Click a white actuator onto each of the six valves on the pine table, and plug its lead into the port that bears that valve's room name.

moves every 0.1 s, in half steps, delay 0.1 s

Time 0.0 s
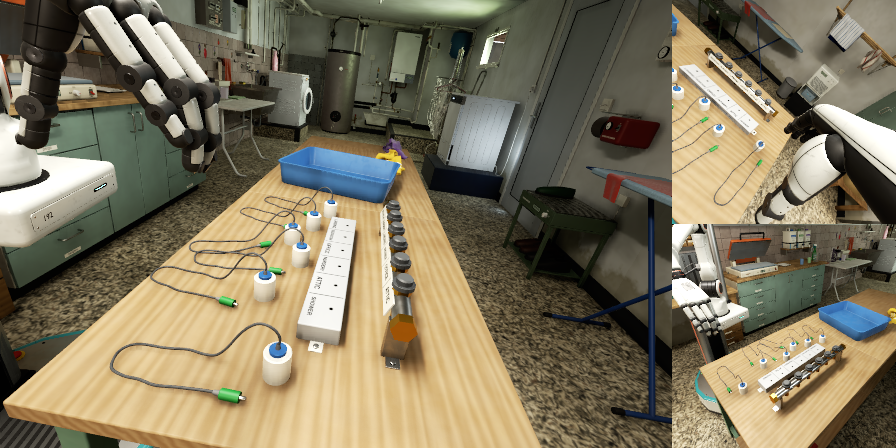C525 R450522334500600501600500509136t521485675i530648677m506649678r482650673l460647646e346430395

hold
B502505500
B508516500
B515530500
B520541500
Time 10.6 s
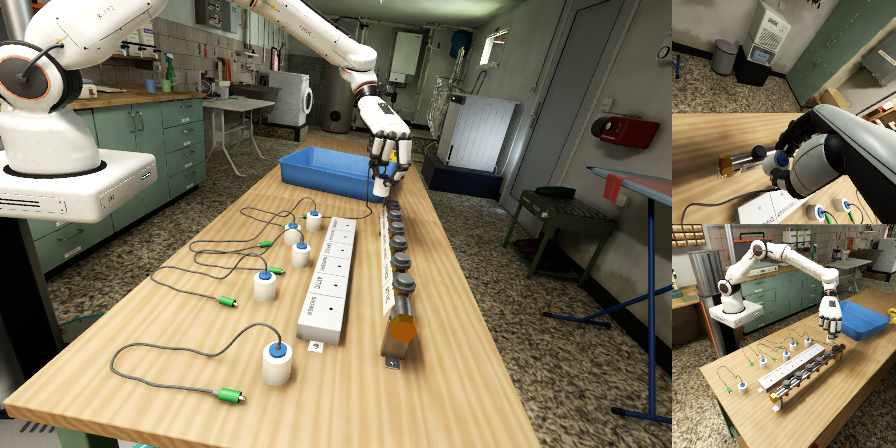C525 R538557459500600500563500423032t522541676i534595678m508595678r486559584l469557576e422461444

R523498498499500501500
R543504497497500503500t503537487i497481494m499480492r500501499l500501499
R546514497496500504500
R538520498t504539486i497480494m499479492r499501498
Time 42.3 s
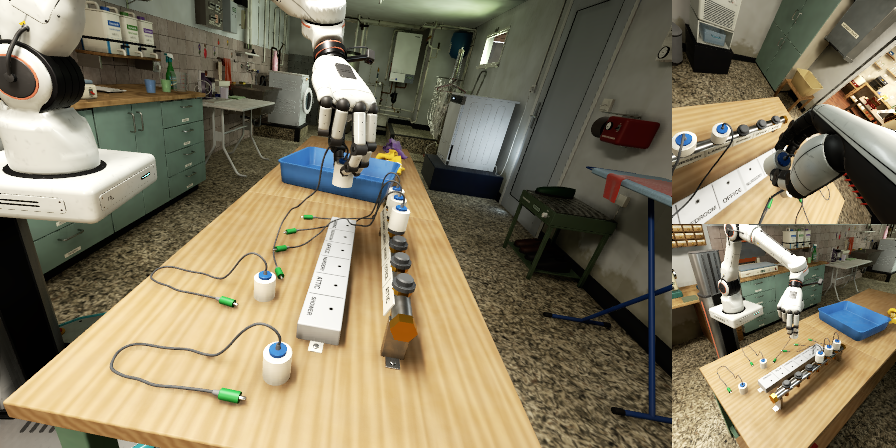C525 R515542412498600500550501414032t521541677i534594678m509594679r486561579l469559572e399439424

R572558473500478497500
R564560475499484496500
R551550482500488494500
R538538488500492494500
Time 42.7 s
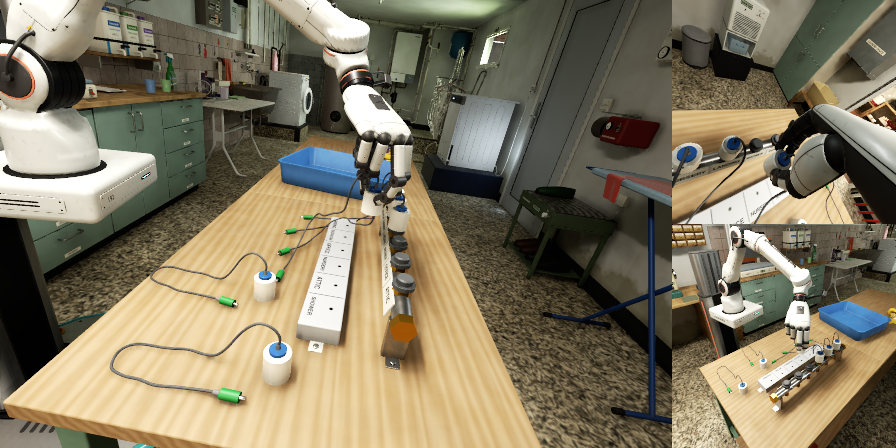C525 R528553407498600500561501421031t521541677i534594678m509594679r486561579l469559572e409445423

R522522491499496496500
R507510496500498497500
hold
hold
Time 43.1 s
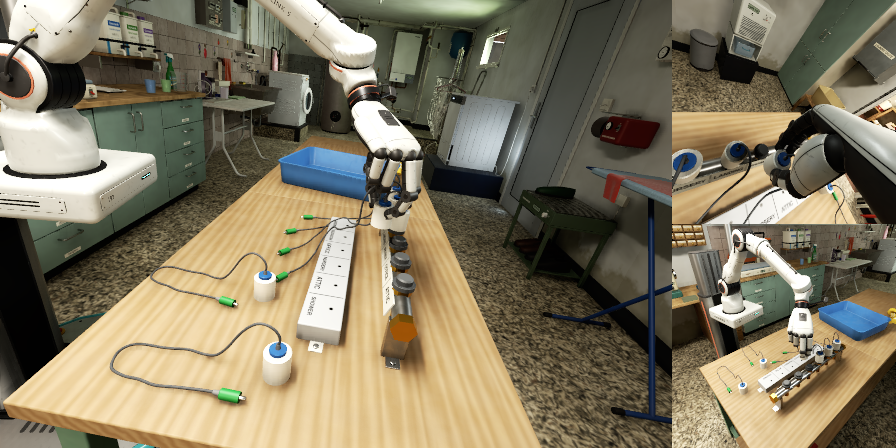C525 R533557405499600500563500423031t521541677i534594678m509594679r486561579l469559572e414449422

hold
hold
hold
R521502497
R544506493
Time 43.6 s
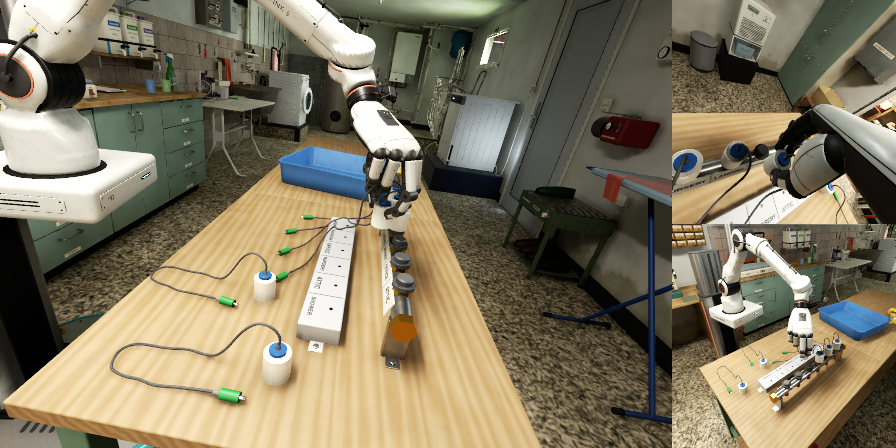C525 R533557406500600500563500423032t521541677i534594678m509594679r486561579l469559572e415450422

R550514490
R540520491
R523522496
R507524499
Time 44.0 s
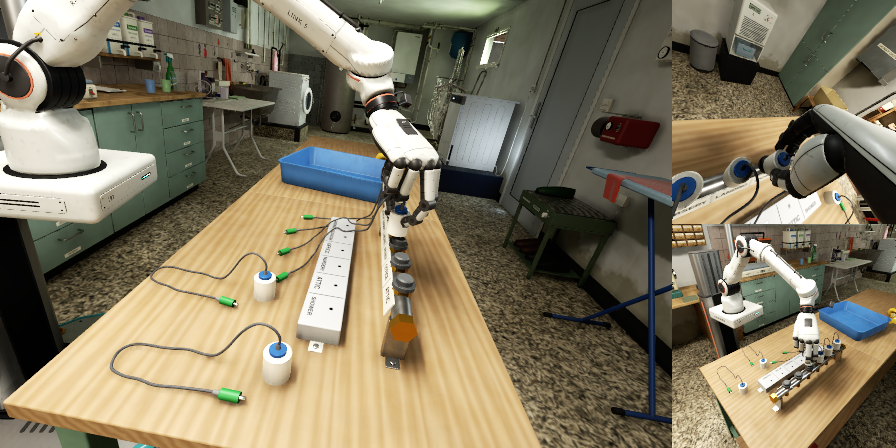C525 R543561404499600500563500423031t521541677i534594678m509594679r486561579l469559572e423457421

R499522499
R496524498
R497532500
R496538501
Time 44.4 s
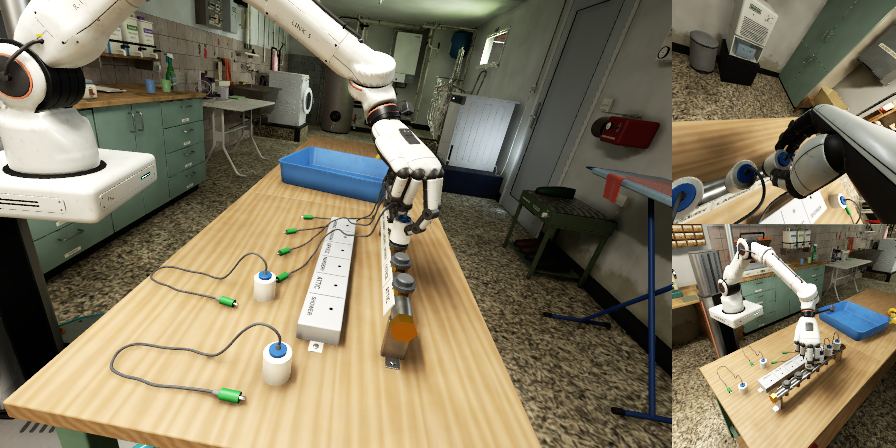C525 R544565404501600500563499423031t521541677i534593678m509594678r486561579l469559572e424458421

R494536500t505541485i497480494m499480492
R496526501t506543483i497479493m500478491
R496514501t506546482i497478493m500477491
R496500501
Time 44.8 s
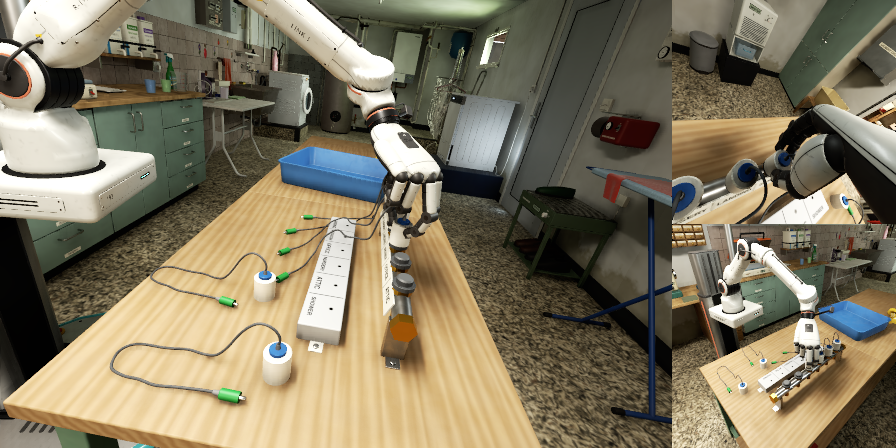C525 R544566404501600500563499423031t520541676i534593678m508594678r486561579l469559572e424458421

R497494503t506546481
R497490503t506545482
Rt505543483i496479493m499477491
Rt505542484m499478491
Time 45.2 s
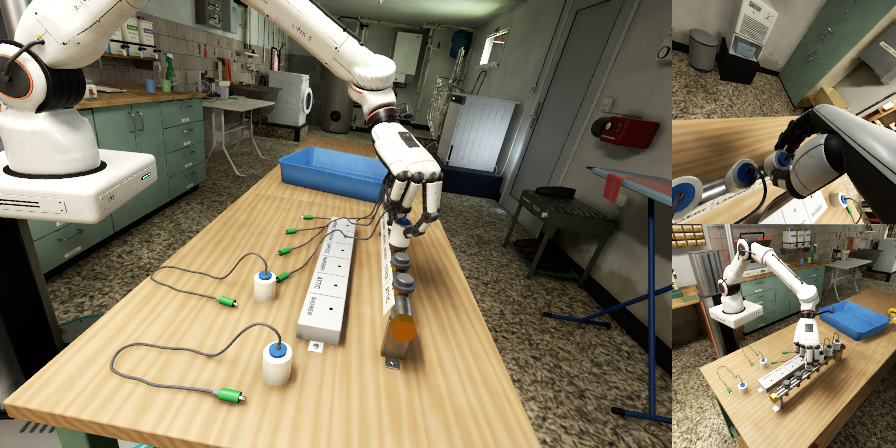C525 R544565403500600500563500422031t521541676i535593678m509594678r486561579l469559572e424458421

Rt504540485i496480494m499479491
Rt504539486i497481494m499479492
Rt504538486m499480492
Rt504537487
Rt503528491i497486496m499485494
R499494501t501510498i499495499m500495498
R499496501t500499500i500501500m500501500
Rt500499500i500501500
Rt500499500i500502500m500501500
Rt500498500i500502500m500502500
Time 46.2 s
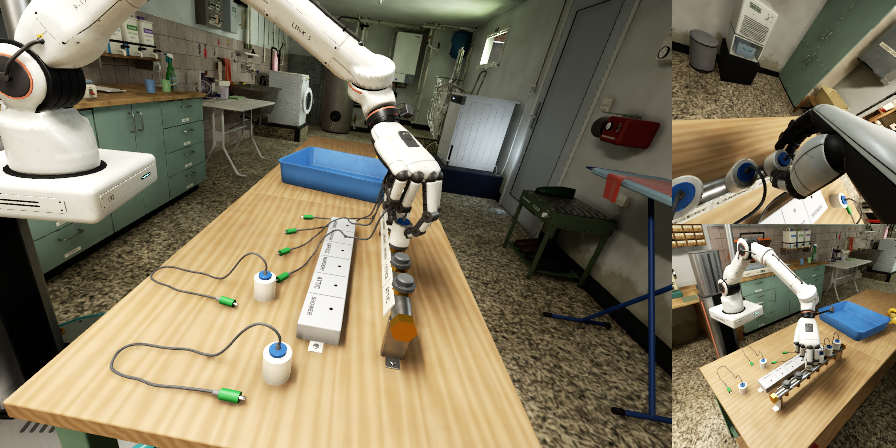C525 R544565404500600500563500423036t521539677i535596678m509597679r486561579l469559572e424458421

Rt500494500i500505500m500505500r500499502l500499502
Rt501490500i499509500m500509499
Rt501493500i499506500m500506499r500497508l501497507
Ri499502500m500501500r500498506l501499504
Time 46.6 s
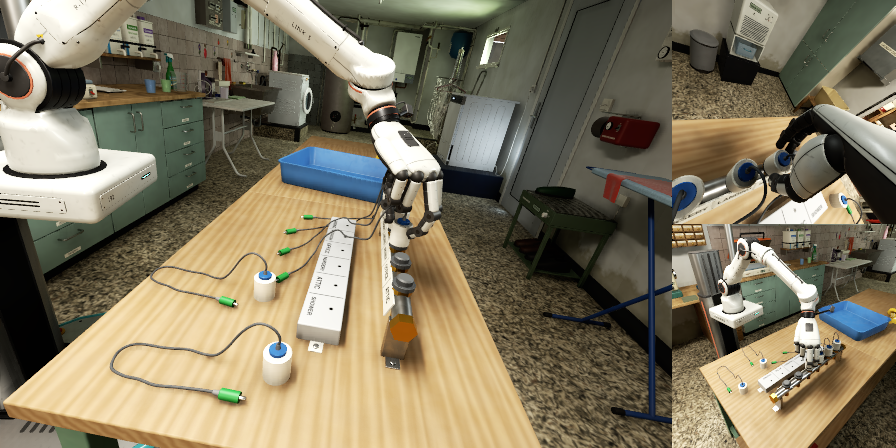C525 R544565404500600500563500423053t521530677i534604678m509605678r486559583l469558575e424458421

R497494500m500498500l501498507
R497472500r500500503l501499506
R496446498r500500503
R488420495r500500503
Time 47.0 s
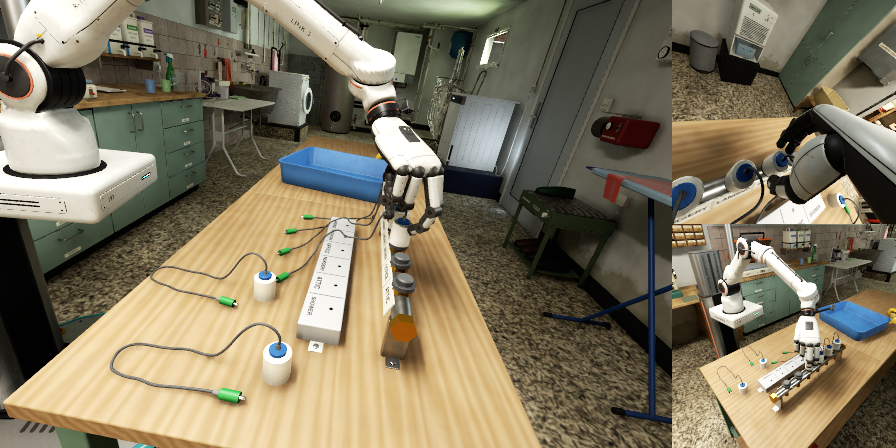C525 R543560404500600500563500423052t521529677i534603678m509603678r486558589l470556583e422456421

R472412493r500500503l500500501
R440434484r500500503
R411468475
R394496471r500499502
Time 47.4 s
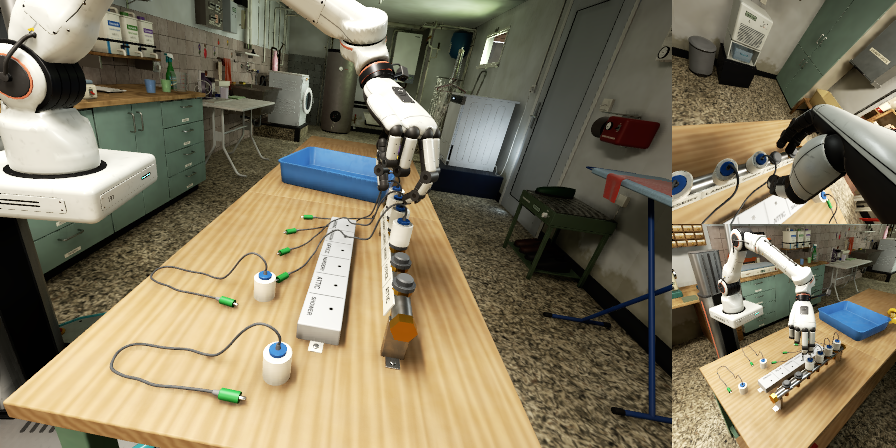C525 R532546400501600500563499423052t521529677i534603678m509603678r486558593l469556584e409445420

R394510471
R397526471
R401538473
R402552475
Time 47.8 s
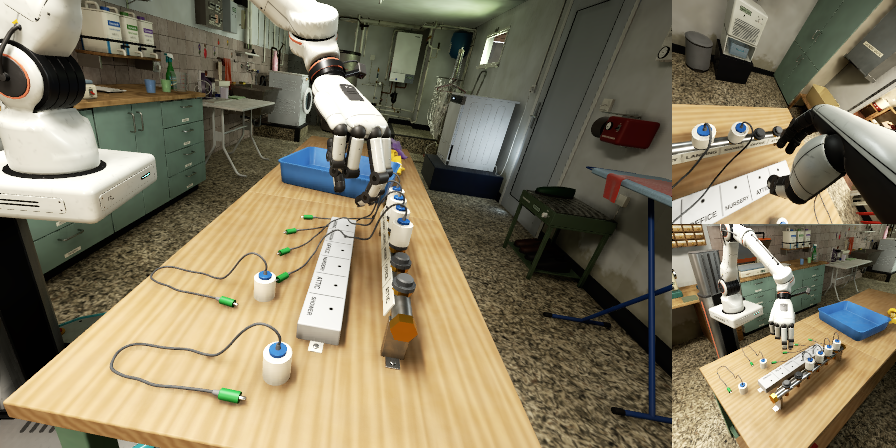C525 R512550395501600500563499423052t521529677i534603678m509603678r486557594l469556584e396438418

R409558476
R414562475
R416564478
R422562479
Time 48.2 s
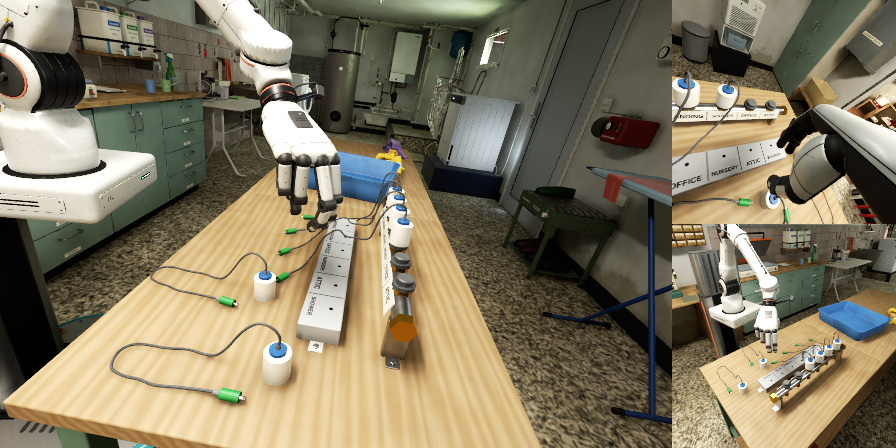C525 R493562390501600500563499423052t521529677i534603678m509603678r486557594l469556584e387434417

R426558480
R441544485
R459530491
R479514495
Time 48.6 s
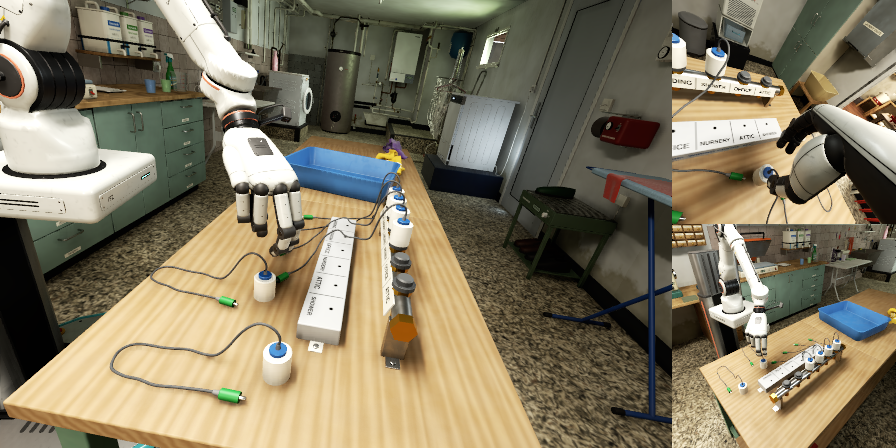C525 R478574386501600500563500423052t521529677i534603678m509603678r486557594l469556584e383433416

hold
hold
hold
R500500500
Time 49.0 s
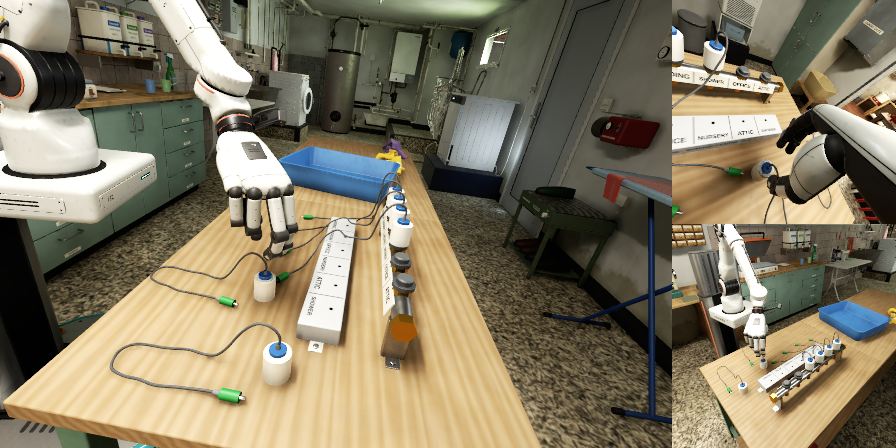C525 R477575386500600500563500422052t521529677i534603678m509603678r486557594l469556584e383433416

hold
hold
hold
R500524500t500501500i500499500m500499500
R500550500t500503500i500497500m500497500
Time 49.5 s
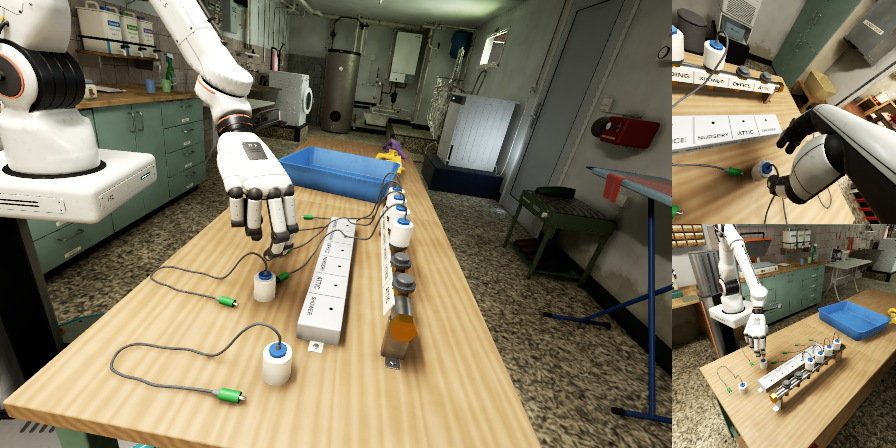C525 R477575386500600500563500422052t521529677i534603678m509603678r486557594l469556584e384433416

R500568500t500508499i500496499m500496499r500501499
R500570500t500502500i500498500m500498500r500501500
R500560500
R500544500
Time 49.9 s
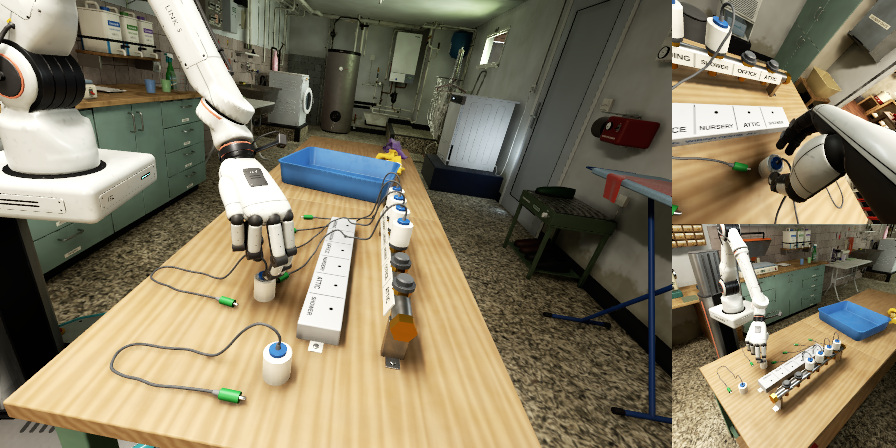C525 R478588386500600500563500423043t522535676i534600678m509600678r486557593l469556584e395438414

R499522501
hold
hold
Rt500503500i500496500m500497500
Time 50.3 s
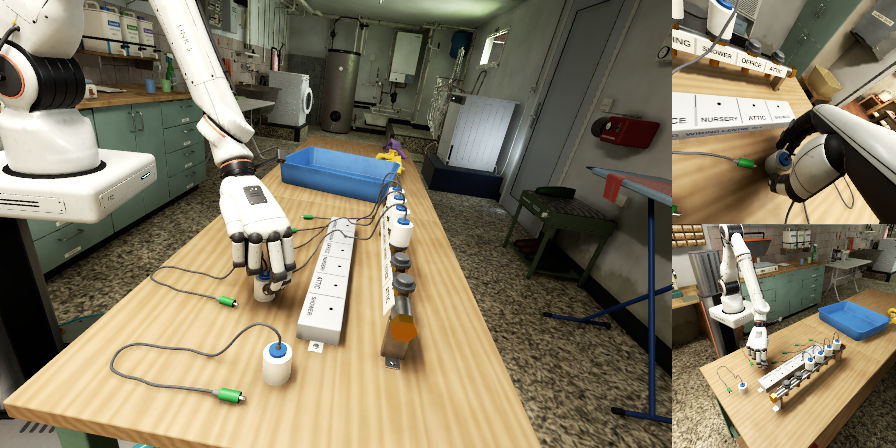C525 R478594386500600500563500422046t521533677i534600678m509600678r486558594l469556584e401440414

Rt500508500i500490500m500491500
Rt500505499i500497499m500497499
Rt502520494i499491497m500491496r500500497l501500498
Rt503537487i498484495m499484493r500500496l501501496
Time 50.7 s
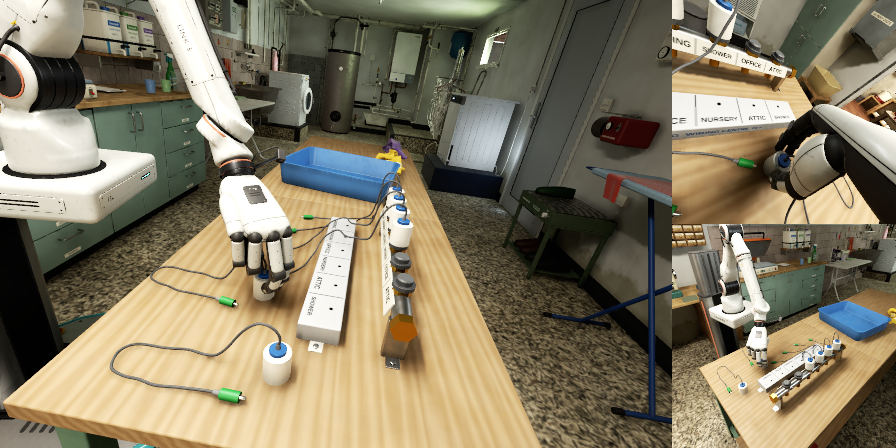C525 R478594386500600500563500422036t522537677i534594678m509595678r486558594l469556584e401440414

Rt504545482i497478493m499478491r500500496
Ri497477492m499477490r500500496l501501496
Rt505545482i496475492m499475490r500500496l501501497
Rr500500496l501501497
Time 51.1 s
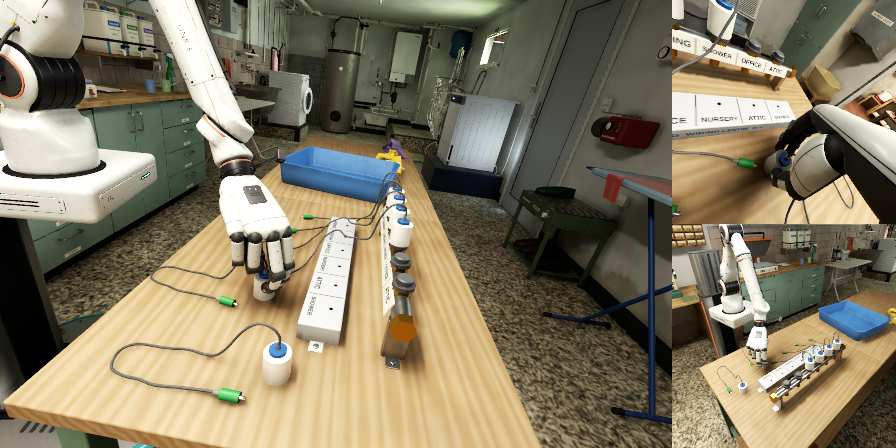C525 R478594386500600500563500422031t522542675i534593677m509595677r486557588l470557579e401440414

Rt505545481r499501496l500501497
Rr499501496l500500497
R499494499i497477492m500477491r500501496l500501497
R499472499
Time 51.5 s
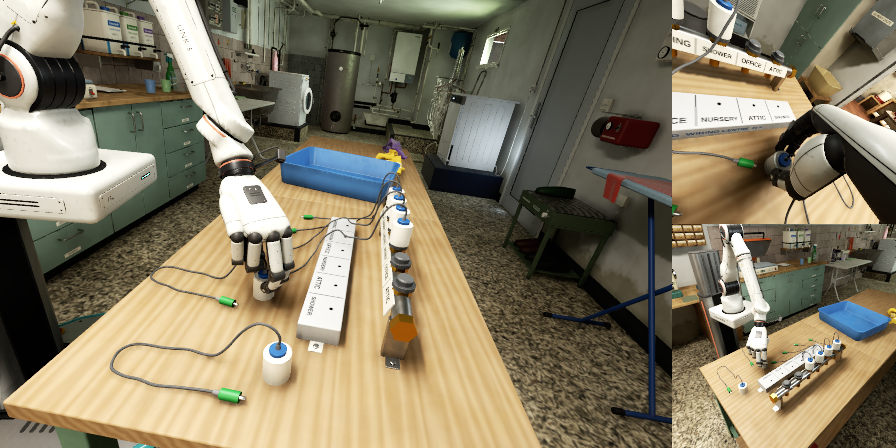C525 R478594386500600500563500422031t522541676i533593678m508594677r486558583l470558575e401440414

R499446499t504544482r500501497l500501498
R499418501t504546481i497476492m500476490r499502498
R497402500t505547480
R497392500
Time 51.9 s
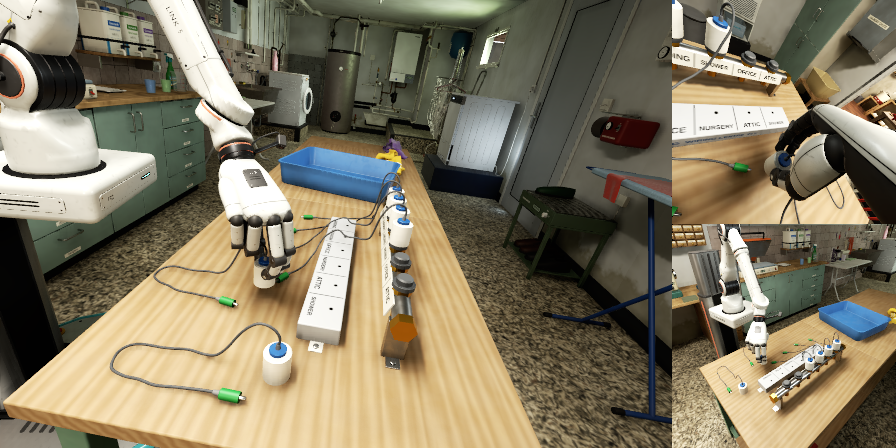C525 R478581386501600500563499422031t522541676i534593678m509595678r486560580l469559573e387434415

R500390500r500502499l500500499
R508390500t504546481
R517392501
R535400501
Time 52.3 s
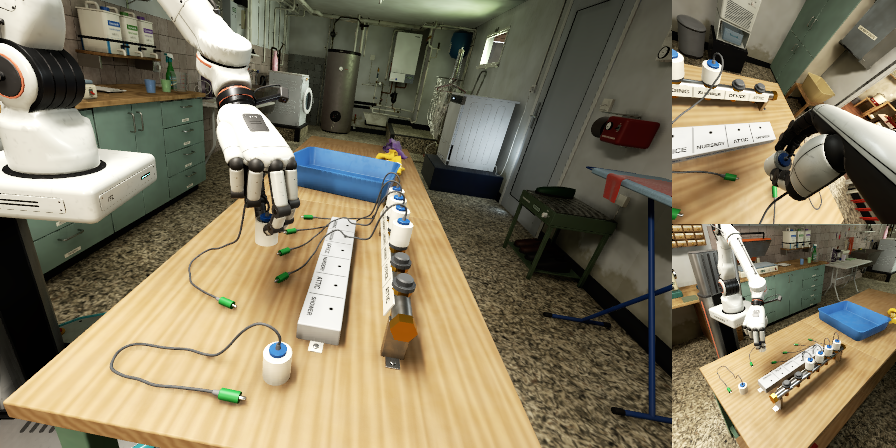C525 R479558386501600500563499422031t522541676i534593678m509595678r486561579l469559572e370430417

R555412502t504545481i496477492m498477490
R579436502
R596460503
R603488502
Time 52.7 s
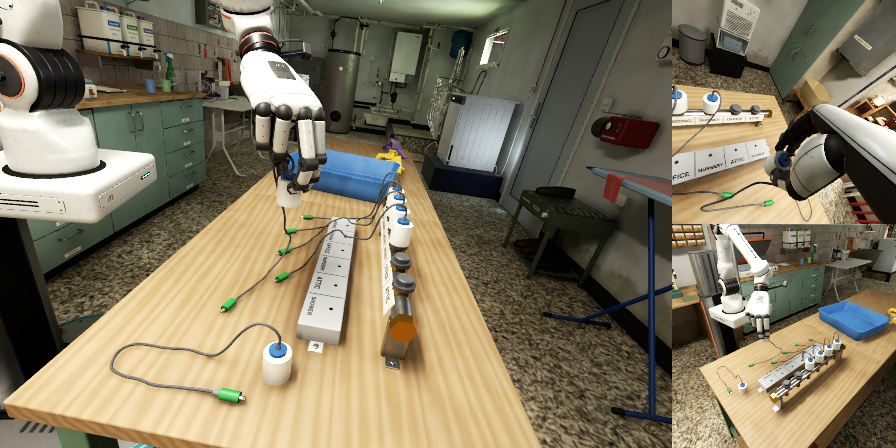C525 R493541386500600500563500423031t521541676i533593678m508595677r486562579l469559572e377432417

R603510502
R598534501
R592548501t505546481i497476492m500476490
R582554502
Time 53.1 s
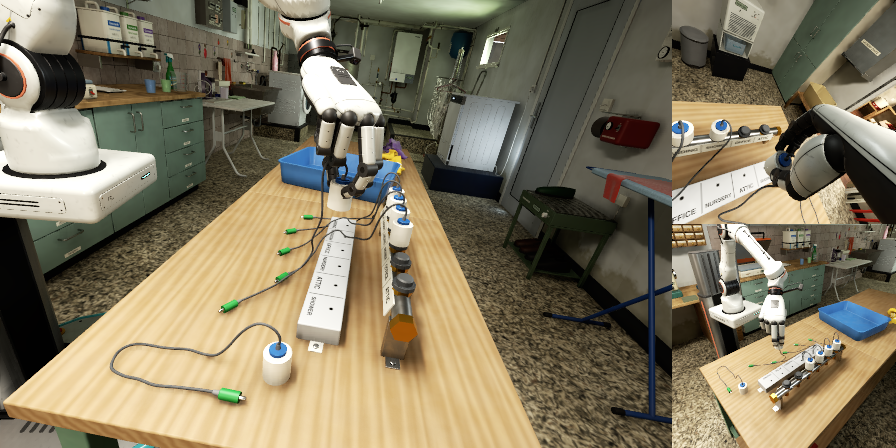C525 R515546387498600500563501423031t521541676i533593678m508595677r486562579l469559572e399439416

R574552501
R555542502
R537528499
R517512498
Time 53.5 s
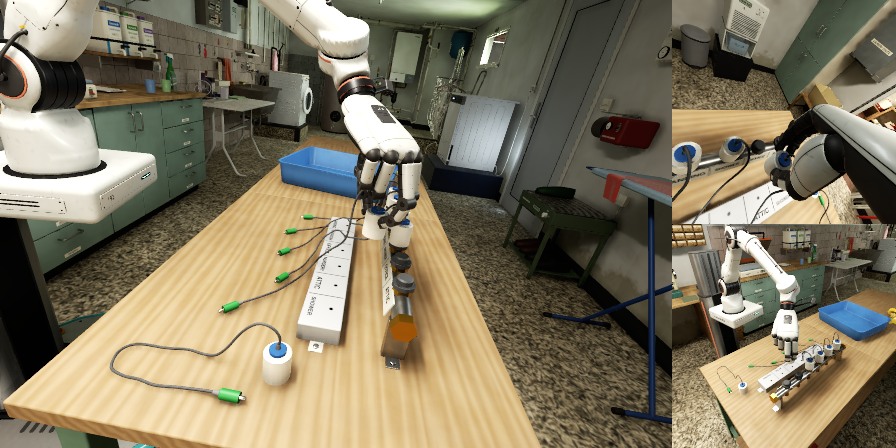C525 R529556388498600500563501423031t521541676i534593678m509595678r486562579l469559572e410446415

R504502499
Rt504545481i497477492m499477490
hold
hold
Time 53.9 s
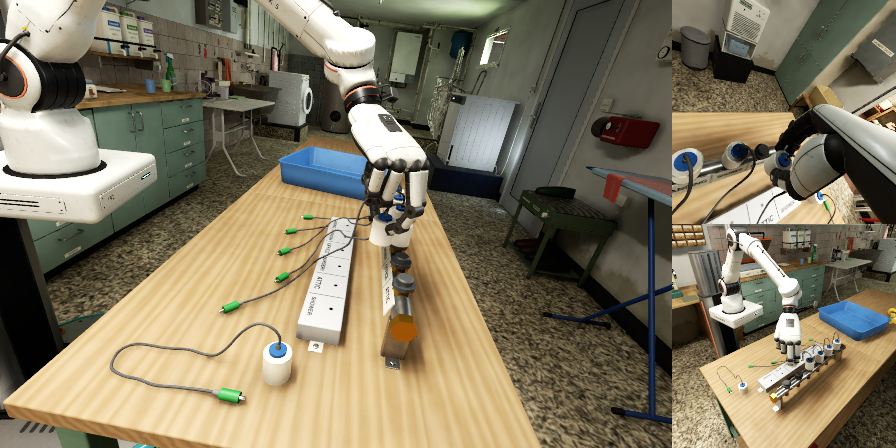C525 R531557387500600500563500423031t521541676i534593678m508595677r486562579l469559572e413448415

R520500495
R546504491
R553514490
R546518491t505544482
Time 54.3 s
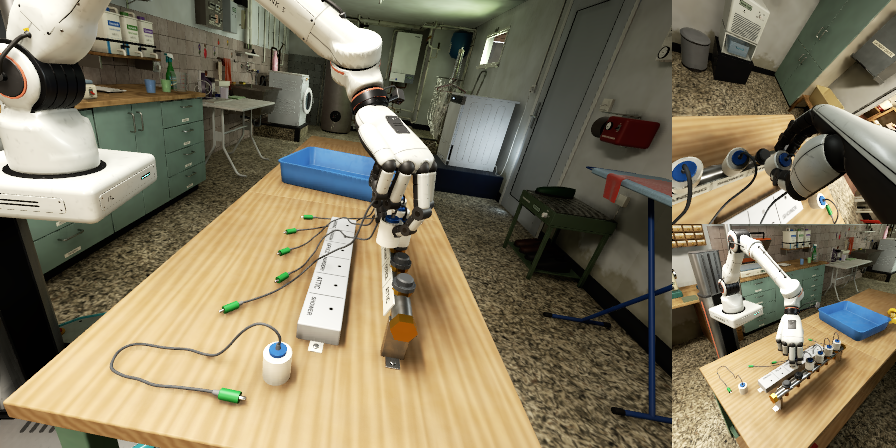C525 R536558387500600500563500423031t521541676i535592677m508595677r486562579l469559572e416451415

R524520494
R509524498
R500526500
R497524500
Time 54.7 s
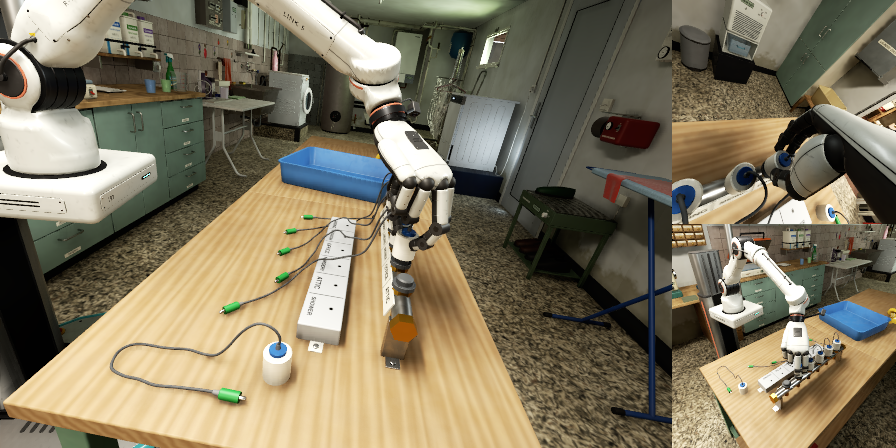C525 R543563385499600500563500423031t521541676i535592677m508595677r486562579l469559572e423457414

R496530501
R494538500
R496536498t505546481m500478491
R496532498
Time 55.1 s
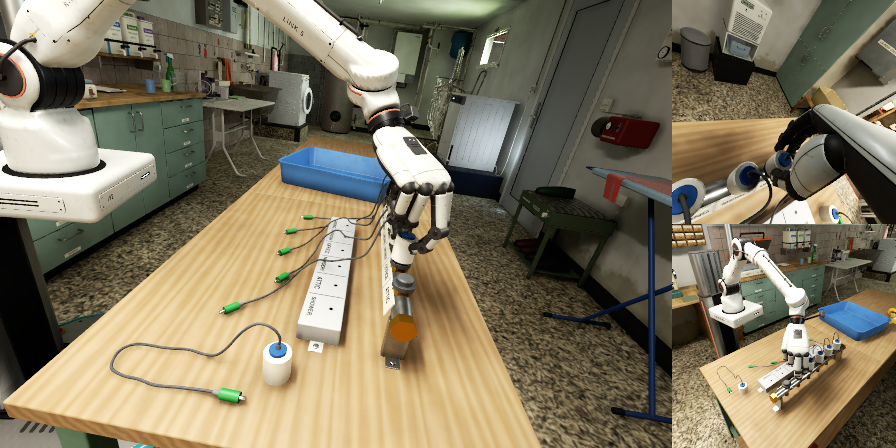C525 R543565386501600500563499423030t521541676i535591677m507594676r486562579l469559572e424458414

R496514498t506547480m500477491
R497500500t506548479i496478492
R499494499
R499490499
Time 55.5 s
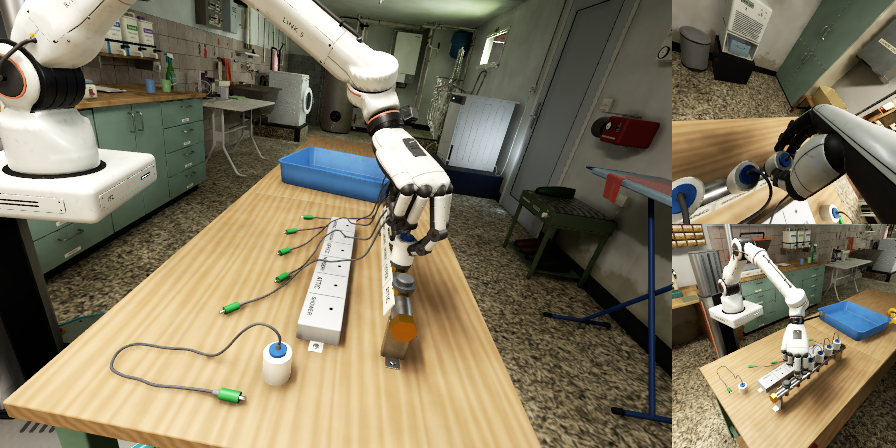C525 R543565386500600500563500423030t521541676i535591677m507594677r486562579l469559572e423458414

hold
hold
R499490499t506547480i496479492
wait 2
R499494499t502525493i498489497m501488496
Rt499500500i500499500m500499500
R497496500t500499500i500501500m500501500
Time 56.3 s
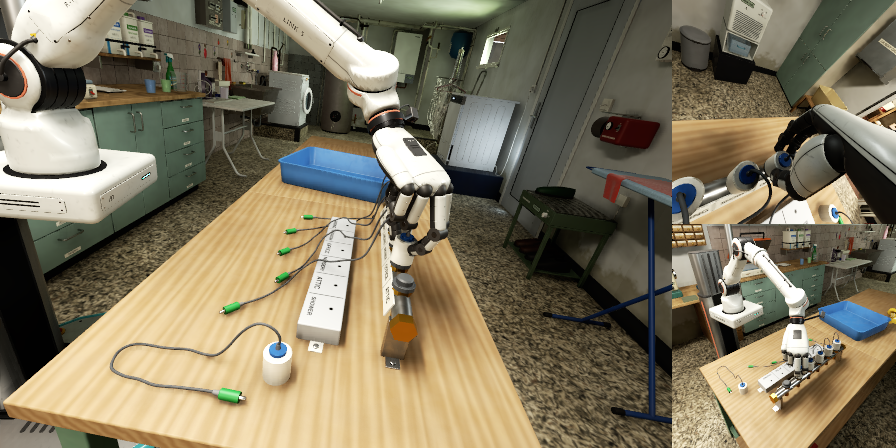C525 R543565385500600500563500423031t521540676i535591677m507594677r486562579l469559572e423457414

Rt500499500i500502500m500502500
R497498500t500500499i500502499m500502499
Rt500499500i500502500m500502500
Rt500491500i499509500m500508500r500497504l501498505
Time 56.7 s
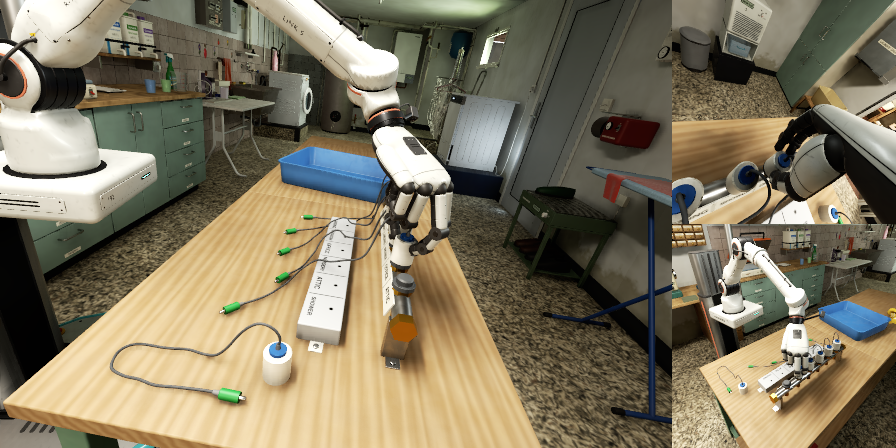C525 R543565385500600500563500423037t521537676i535594677m507597677r486562579l469559572e423457414

Rt500490500i499509501m501507501r500498504
Rt500493500m501504500r500497509l501498508
R496500501t500499500m501500500r500499506l501499506
Ri499501500l500500504
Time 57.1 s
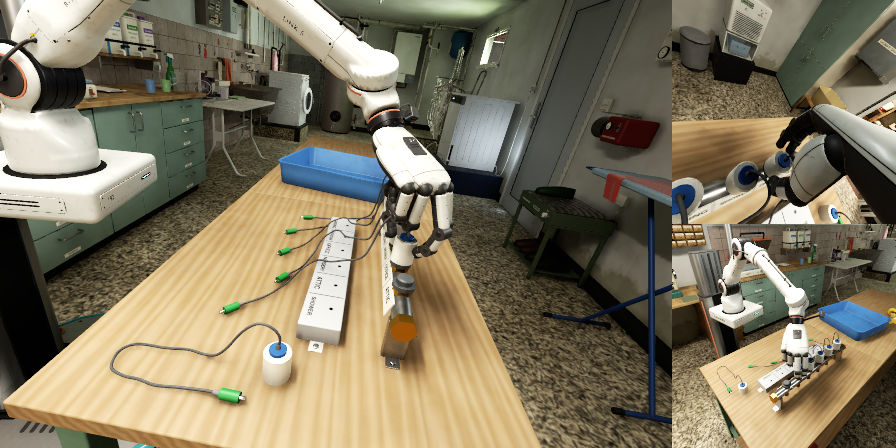C525 R543565385500600500563500423053t521528676i534603678m508604678r486558587l469556579e423457414

R499500501r500500503l500500502
Rr500500503l500500502
Rr500500503l501500502
R497484500r500500503l501500502
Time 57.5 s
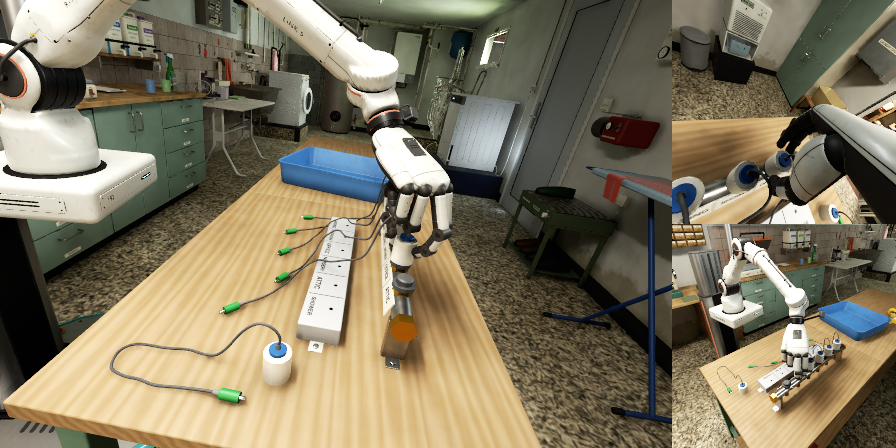C525 R543565386500600500563500423053t521529676i534603678m508603678r486558591l469556583e423457414

R497458500r500499502l501499501
R493430495
R485412489
R466422474
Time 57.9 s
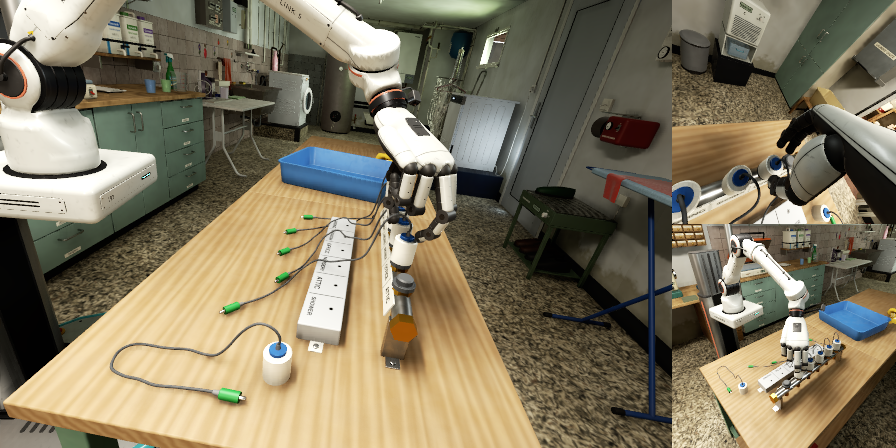C525 R542555385500600500563500423053t521529676i534603678m508603678r486557593l470555584e420454414

R442452450
R423484432
R418502429
R419516430
